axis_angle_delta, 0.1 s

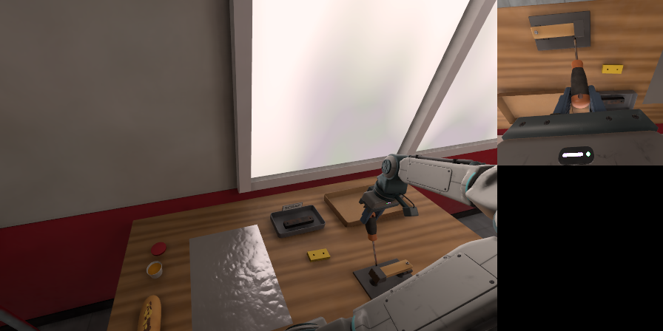R 349 -402 216, 8 -1 -100, 1 100 -1, 32. Base. Camera 9 124 768, 78 -24 -57, -29 -96 0

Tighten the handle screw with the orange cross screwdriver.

position: -3.2 0.4 1.4; rotation: 0.29 0.95 -0.13 5.5; gripper: 0.0
base: 0.0 0.0 0.0
